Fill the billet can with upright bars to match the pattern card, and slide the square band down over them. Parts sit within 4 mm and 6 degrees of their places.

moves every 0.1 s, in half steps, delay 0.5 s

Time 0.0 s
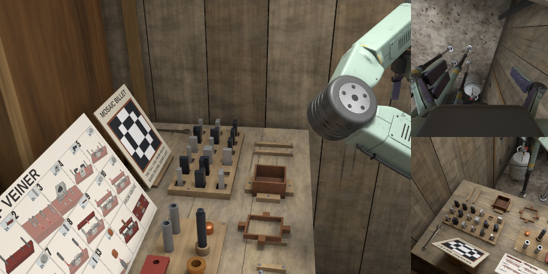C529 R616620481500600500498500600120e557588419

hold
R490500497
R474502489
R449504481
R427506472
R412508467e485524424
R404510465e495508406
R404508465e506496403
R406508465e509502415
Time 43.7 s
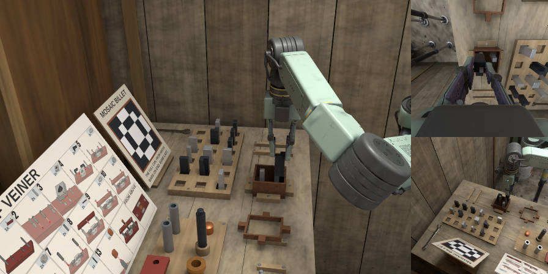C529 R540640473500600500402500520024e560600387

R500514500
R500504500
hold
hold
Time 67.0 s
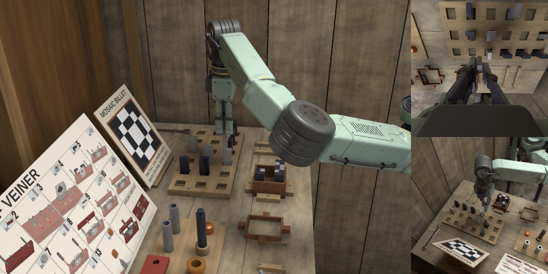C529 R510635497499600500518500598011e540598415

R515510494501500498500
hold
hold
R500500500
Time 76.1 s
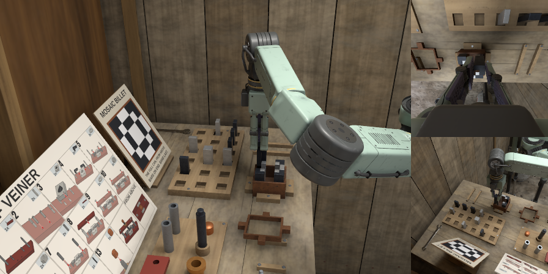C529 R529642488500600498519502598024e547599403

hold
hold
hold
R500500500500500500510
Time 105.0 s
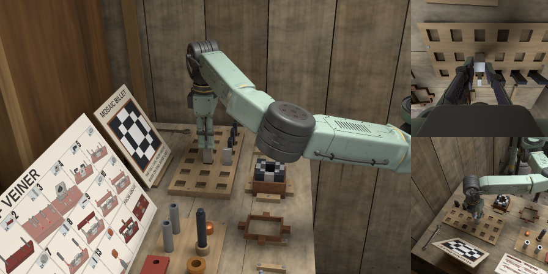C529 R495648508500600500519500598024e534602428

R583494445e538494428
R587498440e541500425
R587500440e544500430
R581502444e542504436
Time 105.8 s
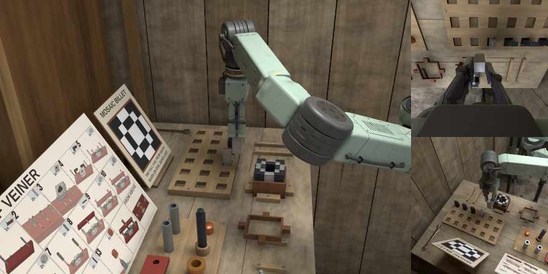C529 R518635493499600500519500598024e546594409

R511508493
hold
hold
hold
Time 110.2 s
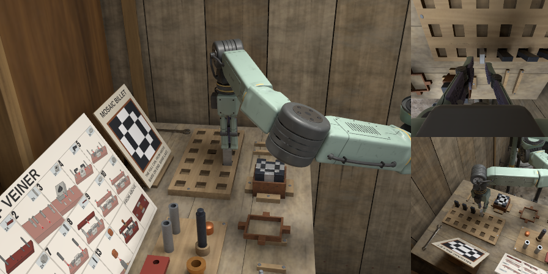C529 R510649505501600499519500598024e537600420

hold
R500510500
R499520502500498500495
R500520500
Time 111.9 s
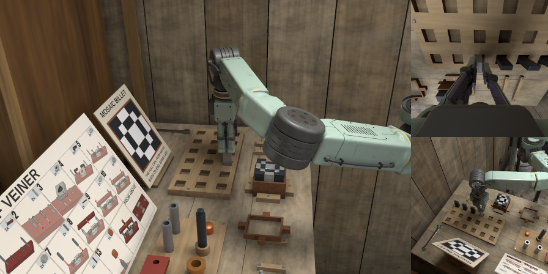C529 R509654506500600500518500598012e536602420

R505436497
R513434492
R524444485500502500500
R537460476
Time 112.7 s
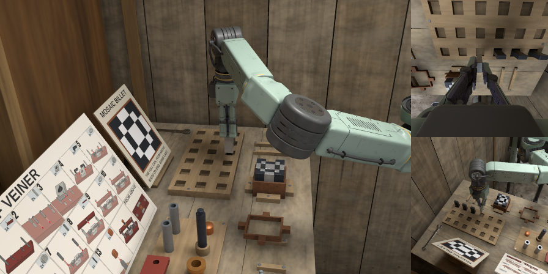C529 R511640505500600500518500598011e538597421

R572504454e536496447
R555506467
R539510477
R519510487
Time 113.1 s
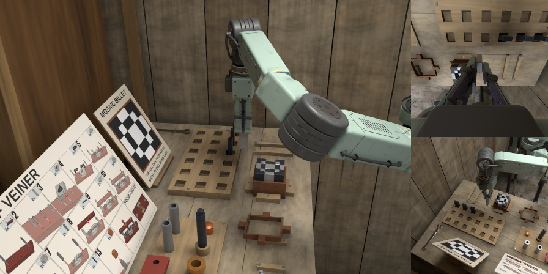C529 R522635497499600500519500598011e543593413

R508508494
R503504499
hold
hold
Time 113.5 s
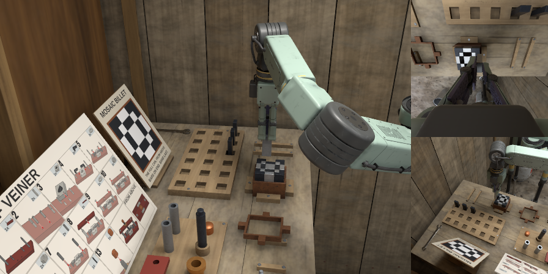C529 R535636489499600500519500598011e550593402

R500500500
hold
hold
hold
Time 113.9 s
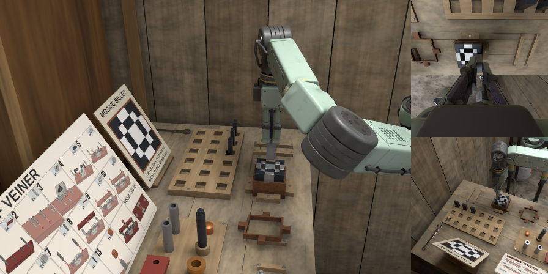C529 R537637488500600500519500598011e551594400

R500500500
R500502500
R500508500500502500500
R500512500
R500520500
R500526500
R500532500
R500534500
R500538500
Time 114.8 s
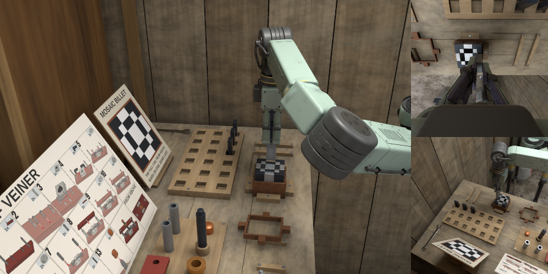C529 R537638488500600500519500598011e551595400

R500536500
R500526500
R500514500
hold
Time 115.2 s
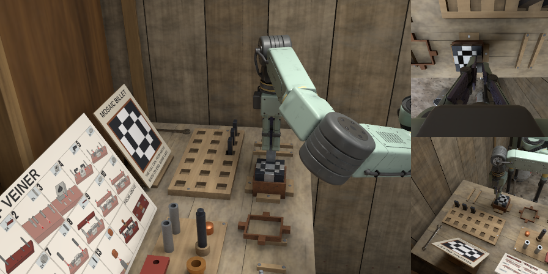C529 R537644488500600500520500598011e550597400

hold
hold
R500500500500500500510
R500500500500500500507
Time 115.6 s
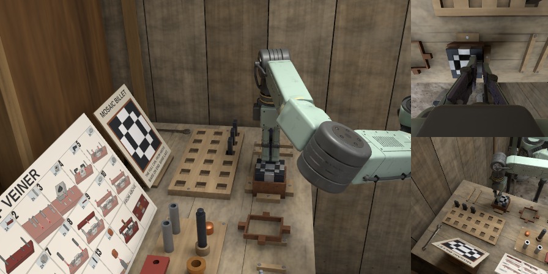C529 R537651488500600500520500598011e549600399

hold
hold
R500496500
R500488500
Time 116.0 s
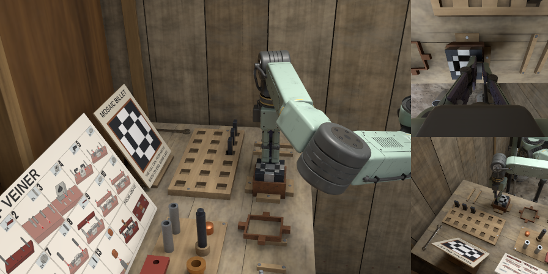C529 R537652488500600500520500598011e549601399

R496484513500500500515
R488484538
R479490565
R470492585
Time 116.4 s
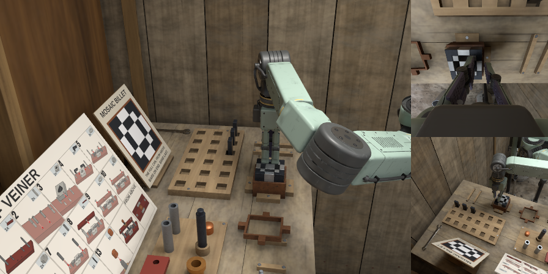C529 R537652488500600500520500598021e549601399

R467494594e460480592
R467498596
R468500599
R468500599501498503500
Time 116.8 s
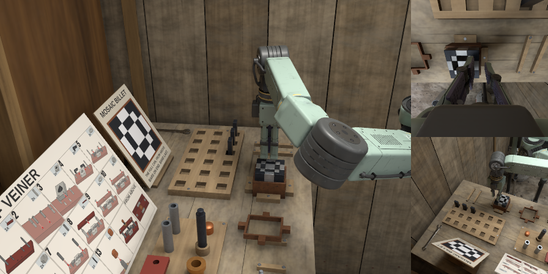C529 R536649491500600500520500598025e547599402

R468500599
R466500598
R467502596
R468504591
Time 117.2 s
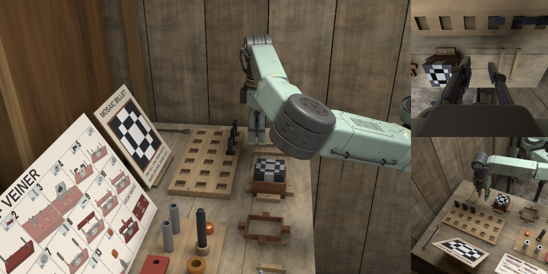C529 R529648510501600499520500598036e539596421

R475506572
R481508551
R488510530
R493510515
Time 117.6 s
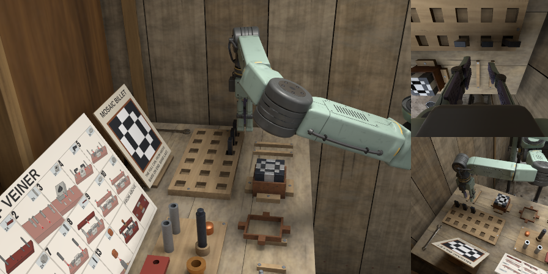C529 R523648531500600499519501598036e534596442

R496508505
hold
hold
hold
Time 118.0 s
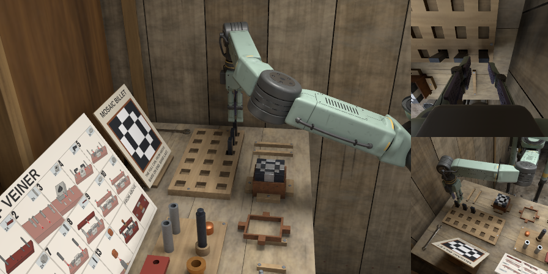C529 R518649547500600499519501598036e533598459

hold
hold
R500510500
R500520500500500500495
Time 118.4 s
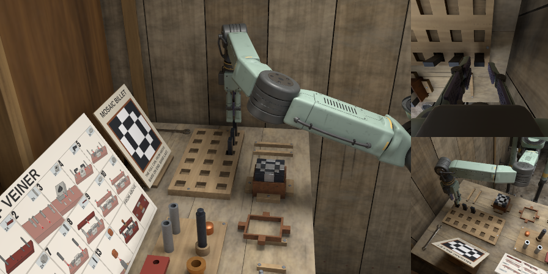C529 R517650549500600500519500598036e532599460

R500520500
R500512500
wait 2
R500500500500500500469
hold
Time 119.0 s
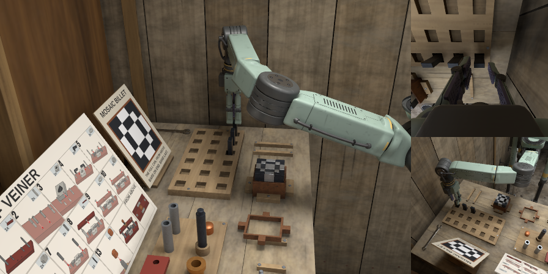C529 R517652549500600500519500598036e532600460

hold
hold
hold
hold
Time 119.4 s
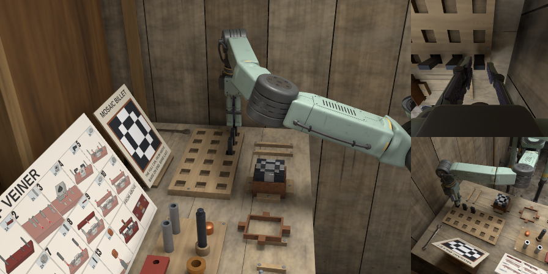C529 R517654549500600500519500598031e532601460

R500498500
R500486500
R501470498500498500500
R503452499500488500500
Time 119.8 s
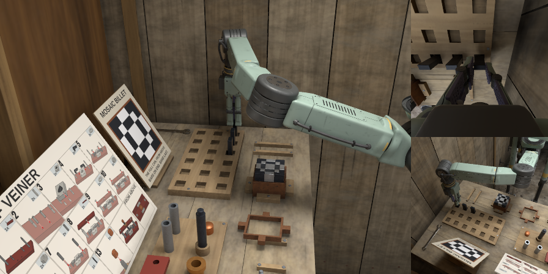C529 R517654549500600500519500598024e532601460

R501440496500476500500
R503436484500468500500
R508440469500464500500
R511456453500462500500e505482459
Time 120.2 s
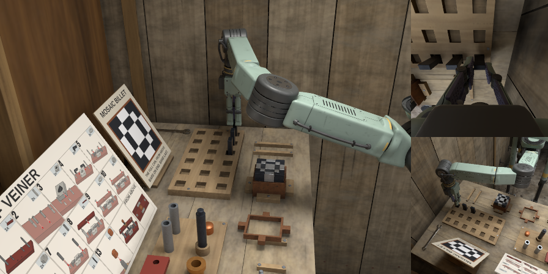C529 R517653549500600500519500598024e532600460

R515472442501462498500e499496445
R517486436501462498500e502496435
R518494432498464499500
R518500432498464499500e509496434
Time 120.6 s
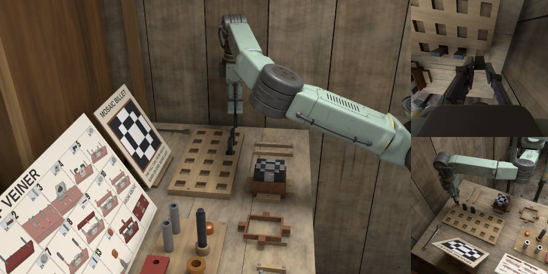C529 R517642547500600500504500600024e534594459

R517500434498462499500e502516435
R515500433501462498500
R516500432501462498500
R518500430500462500500
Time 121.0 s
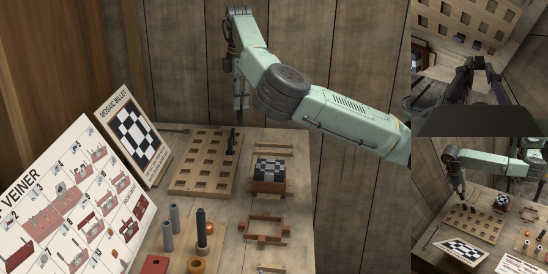C529 R520635536500600501476499597024e535591448

R518500432498462499500
R517500434499462497500
R517498434499464497500
R517498434500464500500
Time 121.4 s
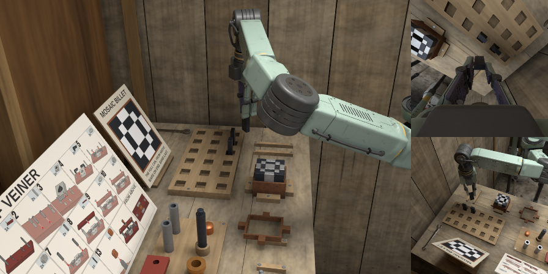C529 R523635522499600500451499587024e536592434

R516500432500462500500e531510438
R515500433499462497500e521526442
R516500432499462497500e527520442
R517500434498464499500
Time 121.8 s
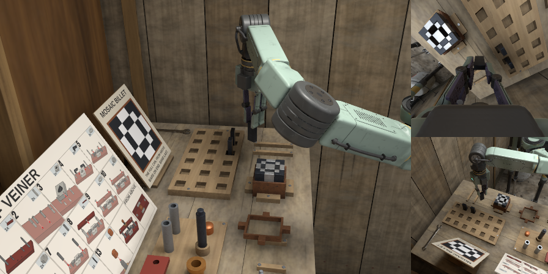C529 R527635507500600500429499570024e542590419

R517502436500464500500
R514506444500470500500
R512508456499478497500
R508508475498488499500
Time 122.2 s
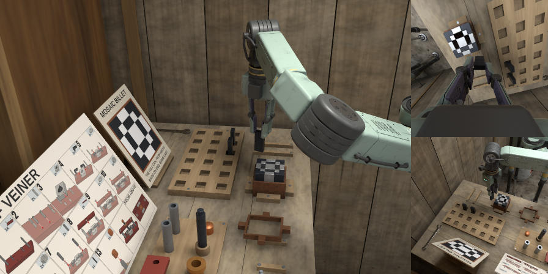C529 R530635493500600501412499548024e548592406

R502508488
R499506496500500500500
hold
hold
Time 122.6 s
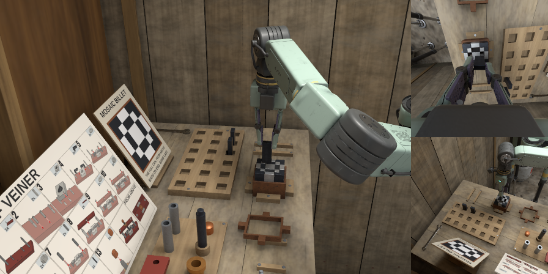C529 R534636479499600501403499524024e557593393

hold
hold
R501500498
R501502498
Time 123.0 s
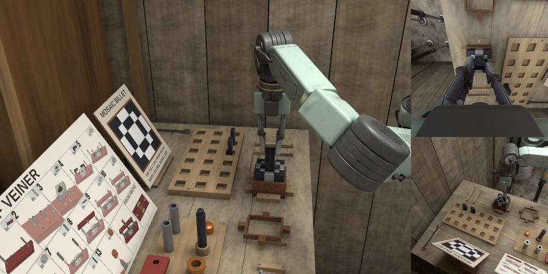C529 R534637476500600500402500519024e560594391

R501506498
R500512500
R500520500
R500526500
R500532500
R500534500
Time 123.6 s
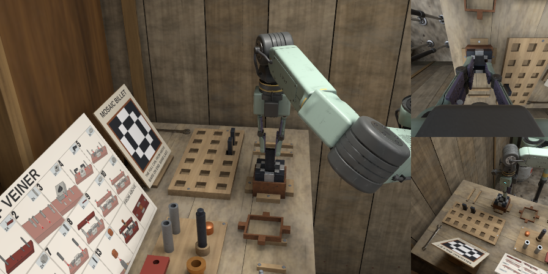C529 R535638475500600500402500519024e560594390

R500536500
R500536500
R500526500
R500514500
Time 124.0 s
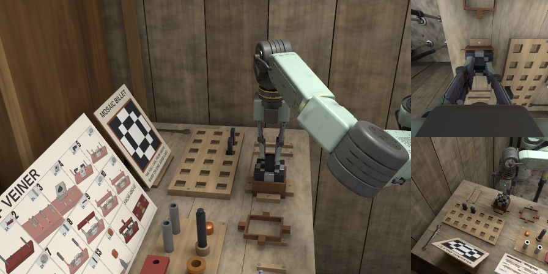C529 R534643475500600500402500519024e559596390

hold
hold
R500500500
hold
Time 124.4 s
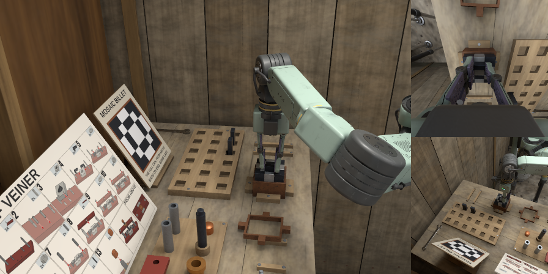C529 R534650475500600500402500519024e558599389

R500500500500500500510
R500500500500500500507
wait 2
R500498500
R500492500
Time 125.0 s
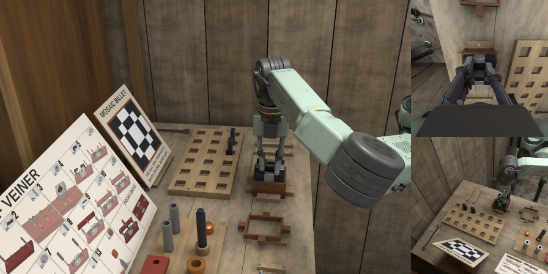C529 R534652475500600500402500519024e558600389

R499486504500500500493
R488484523
R476486547
R465492569
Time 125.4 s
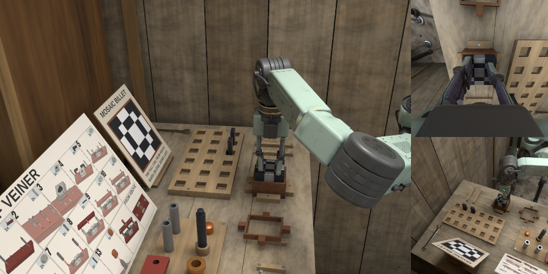C529 R534652475500600500402500519031e558600389

R457494581
R456496584
R453498588
R452500590
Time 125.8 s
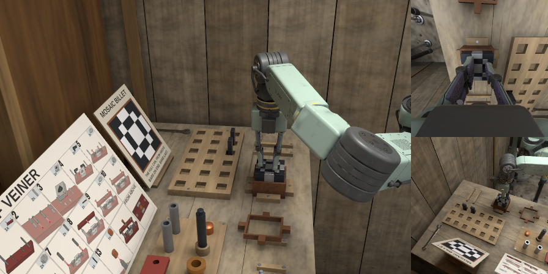C529 R533649479500600500402500519024e557599390

R453502586
R457504581
R462504572
R473508552
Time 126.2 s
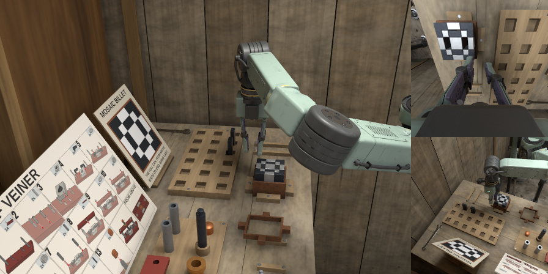C529 R524648496501600500402501519024e546596406

R481510534
R490510518
R495508509
R497506501
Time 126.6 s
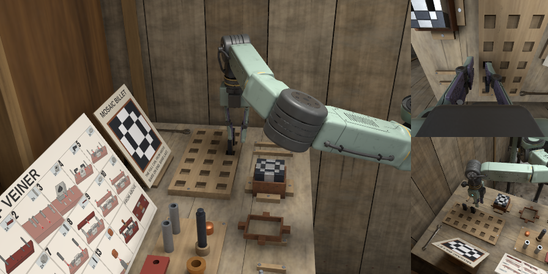C529 R515648513501600500402501519024e538595424

hold
hold
hold
hold
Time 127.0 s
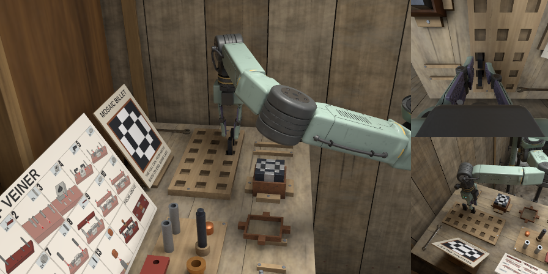C529 R512650520500600500402500519024e535597433

R500510500500498500500
R501518498500498500495
R501518498
R500512500
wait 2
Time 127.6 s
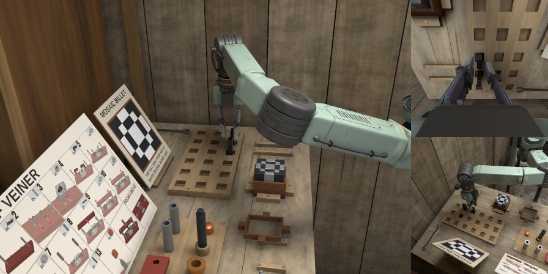C529 R512650520500600500402500519024e534597433

R500500500500500500481
hold
hold
hold
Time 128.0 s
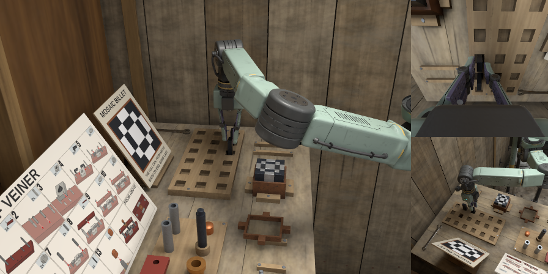C529 R512654520500600500402500518019e534598432

hold
hold
R500498500
R500486500
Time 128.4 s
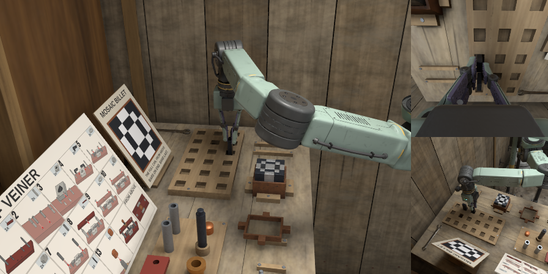C529 R512654520500600500402500518012e534598432

R500470500
R503446497
R504428493
R511430478
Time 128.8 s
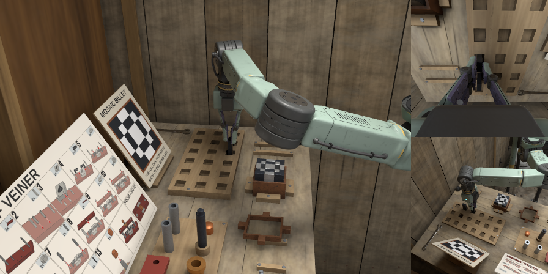C529 R512654520500600500402500518011e534598432

R518442464
R529462444
R537478426
R546492412
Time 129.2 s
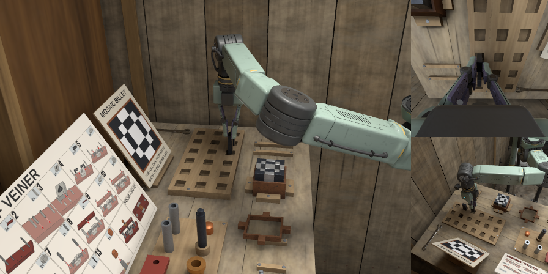C529 R512648520500600500402500518011e535596433

R551498403
R550502405499502497500
R547502408
R536506430
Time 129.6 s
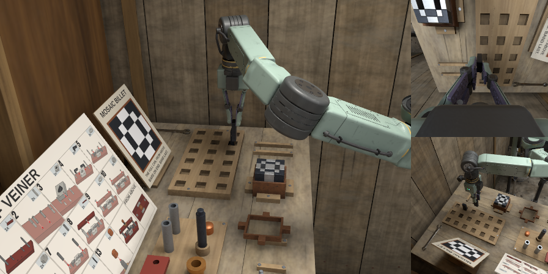C529 R515636512499600501402499518011e539590426

R526510454
R514510475
R506508487
R502506494
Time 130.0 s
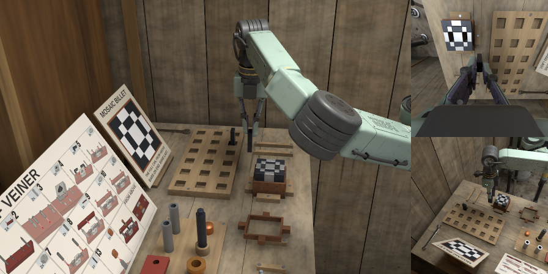C529 R525635493499600501402499519011e548591406

hold
hold
hold
hold
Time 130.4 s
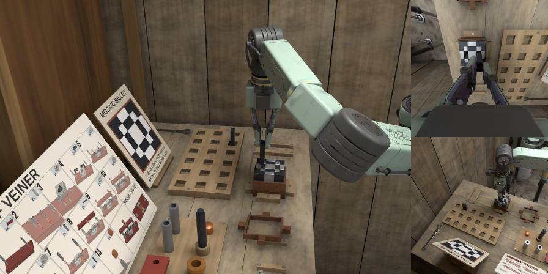C529 R531636482500600500402500519011e555593396

R500500500
R500504500
R500508500
R500512500
R500518500
R500526500
R500532500
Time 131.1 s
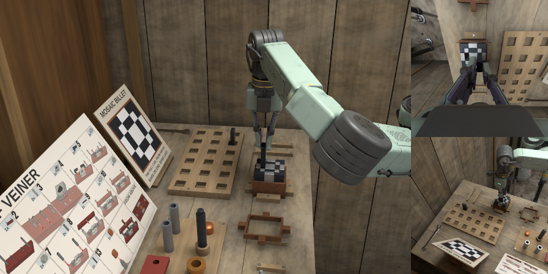C529 R531637481500600500402500519011e555594396

R500536500
R500538500
R500538500
R500526500
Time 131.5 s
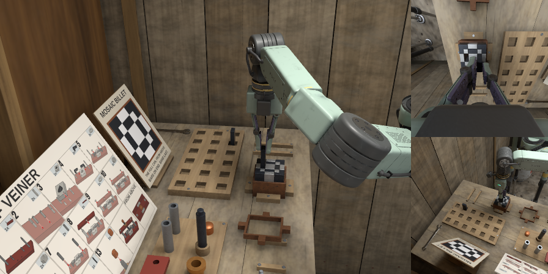C529 R531640481500600500402500519011e554595395

R500514500
hold
hold
hold
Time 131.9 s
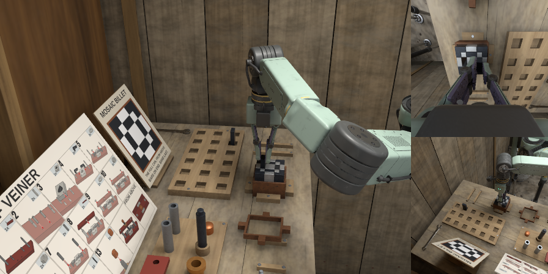C529 R531648481500600500402500519011e554598394

R500500500500500500510
R500500500500500500507
hold
hold
